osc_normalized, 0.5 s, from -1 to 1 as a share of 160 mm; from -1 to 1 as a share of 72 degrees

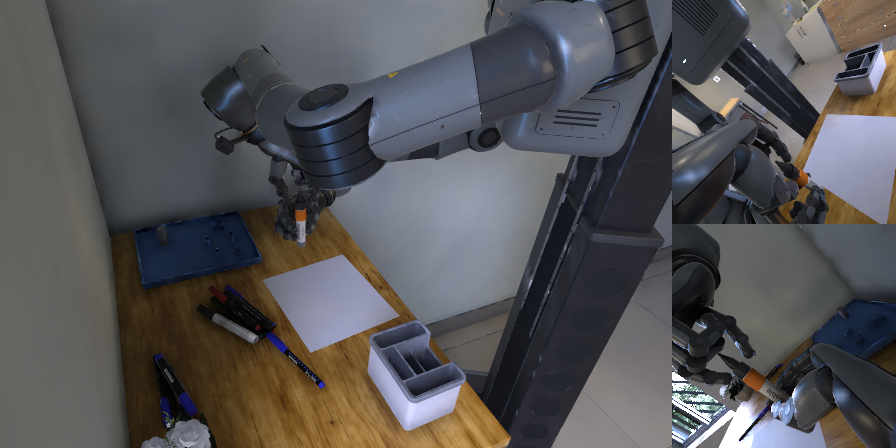R 436 6 91, -27 96 -10, 96 27 -5, 12, tips 16 31 123, 25 60 125, 6 61 125, -14 43 56. L 437 17 174, -5 -12 -99, 99 9 -6, 14, tips 17 -26 123, 25 -69 124, 6 -44 72, -13 -40 64. Base. Camera 306 766 625, 6 -83 -56, -99 -11 5

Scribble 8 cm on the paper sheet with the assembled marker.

[0.000, 0.000, 0.000, 0.000, 0.000, 0.000, 1.00, 0.000, 0.000, 0.000, 0.000, 0.000, 0.000, 0.000, 0.000, 0.000, 0.000, 0.000, 0.000, 0.013, 0.055, -0.020, -0.077, 0.041, 0.248, 0.70, 0.000, 0.000, 0.000, -0.003, 0.025, 0.007, 0.000, 0.000, 0.000, 0.001, 0.001, 0.009, 0.000, 0.000, 0.000]
